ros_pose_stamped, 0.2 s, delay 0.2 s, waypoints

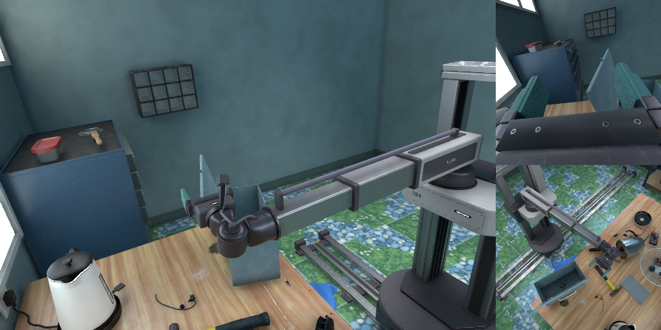R 879 -145 401, 0 -97 25, -100 0 0, 94. Base. Camera 1073 587 774, -38 -84 -39, -89 45 -9
pose: {position: {x: 0.8793, y: -0.1447, z: 0.4006}, orientation: {x: 0.434, y: -0.434, z: 0.559, w: 0.558}}
gripper: {position: 0.0940}
base: {forward: 0.0000, left: 0.0000, turn_left: 0.000}

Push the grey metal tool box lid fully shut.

pose: {position: {x: 0.8797, y: -0.1451, z: 0.3563}, orientation: {x: 0.428, y: -0.430, z: 0.563, w: 0.562}}
base: {forward: 0.0000, left: -0.0003, turn_left: 0.000}
